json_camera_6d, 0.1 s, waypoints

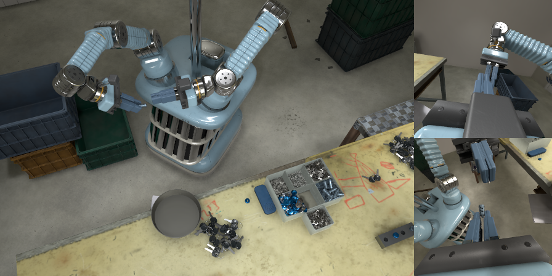R -231 -104 1122, 72 26 64, 16 84 -52, 11. L -160 -122 1069, -96 24 -11, -26 -83 50, 1. Camera 1028, 1 -53 -85
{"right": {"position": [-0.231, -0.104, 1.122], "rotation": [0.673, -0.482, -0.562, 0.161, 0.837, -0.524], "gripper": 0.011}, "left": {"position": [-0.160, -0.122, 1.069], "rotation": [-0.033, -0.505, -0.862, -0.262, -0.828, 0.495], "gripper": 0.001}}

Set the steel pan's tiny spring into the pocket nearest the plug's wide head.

{"right": {"position": [-0.231, -0.104, 1.122], "rotation": [0.674, -0.475, -0.565, 0.153, 0.839, -0.523], "gripper": 0.009}, "left": {"position": [-0.175, -0.137, 1.084], "rotation": [0.045, -0.537, -0.843, -0.160, -0.836, 0.524], "gripper": 0.003}}
